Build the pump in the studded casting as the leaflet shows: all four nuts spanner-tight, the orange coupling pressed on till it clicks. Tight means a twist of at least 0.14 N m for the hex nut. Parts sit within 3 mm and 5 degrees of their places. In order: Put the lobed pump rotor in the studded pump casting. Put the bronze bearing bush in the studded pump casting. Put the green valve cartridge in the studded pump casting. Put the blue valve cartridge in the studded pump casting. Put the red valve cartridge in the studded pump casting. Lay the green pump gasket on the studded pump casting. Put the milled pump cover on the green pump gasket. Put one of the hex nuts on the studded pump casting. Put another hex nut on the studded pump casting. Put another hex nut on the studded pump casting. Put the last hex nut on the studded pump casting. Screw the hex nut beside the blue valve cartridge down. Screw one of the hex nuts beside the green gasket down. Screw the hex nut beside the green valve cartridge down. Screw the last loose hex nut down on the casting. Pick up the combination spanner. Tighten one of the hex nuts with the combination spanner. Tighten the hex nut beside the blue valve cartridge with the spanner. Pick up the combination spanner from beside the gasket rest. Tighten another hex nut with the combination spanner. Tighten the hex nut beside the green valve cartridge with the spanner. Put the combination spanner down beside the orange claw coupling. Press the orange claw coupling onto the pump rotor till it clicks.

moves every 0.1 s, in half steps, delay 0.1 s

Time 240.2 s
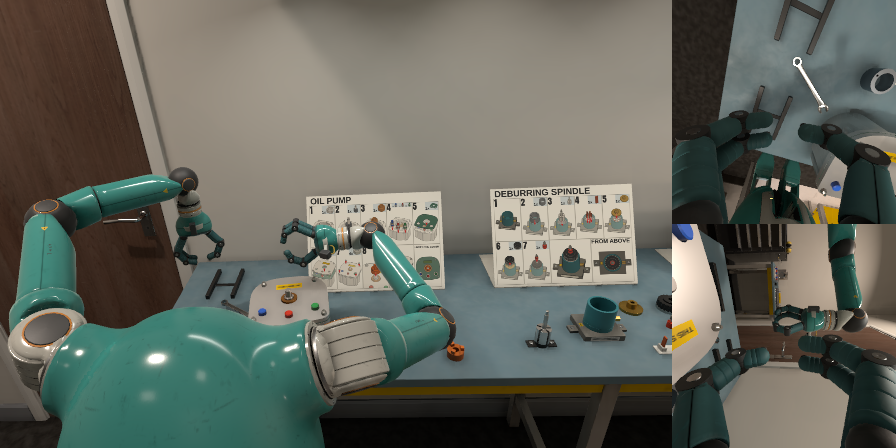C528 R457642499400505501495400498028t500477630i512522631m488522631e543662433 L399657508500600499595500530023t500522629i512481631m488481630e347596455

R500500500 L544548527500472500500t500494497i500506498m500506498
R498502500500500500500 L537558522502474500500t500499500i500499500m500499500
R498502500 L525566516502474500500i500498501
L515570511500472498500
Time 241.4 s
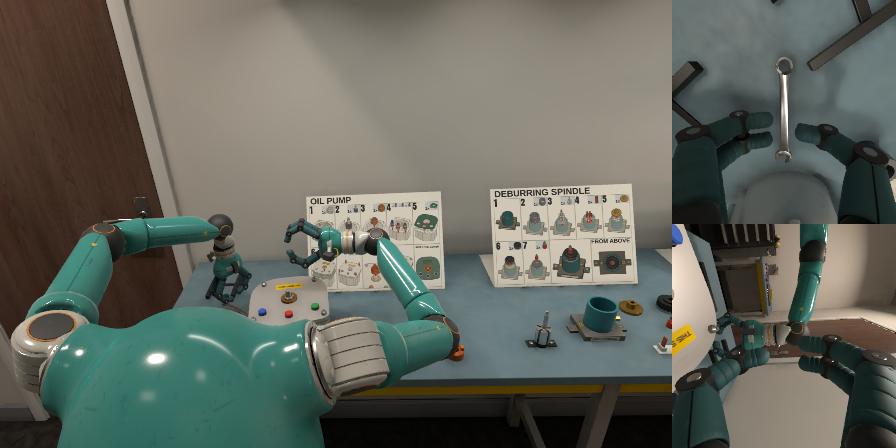C528 R458641498400500504500400500028t500477630i512522631m488522631e543664430 L412694515500600500564500577021t500519629i512482630m488481630e362616463

L500514500500496500500
L500510500500496500500
hold
hold
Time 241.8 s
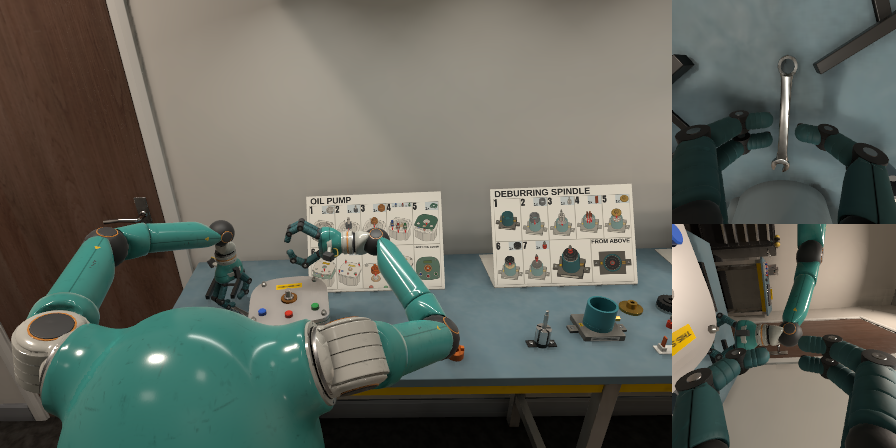C528 R458641498400500504500400500028t500477630i512522631m488522631e543664430 L412698515500600500560500580021t500519629i512482630m488481630e363618464

L500502500
L498516504502504498500
L496532506
L496534504500502500500
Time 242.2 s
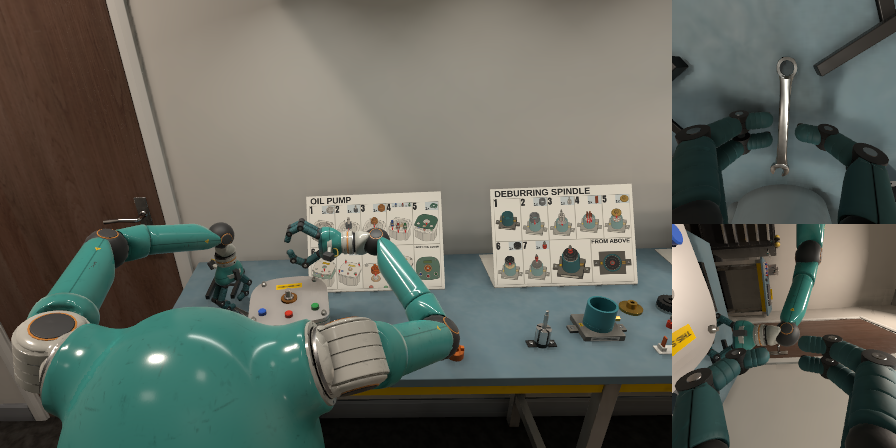C528 R458641498400500504500400500028t500477630i512522631m488522631e543664430 L411701516500600500561499579021t500519629i512481630m488481630e363619463

L498526502
L500518502
L500512500
L500508498
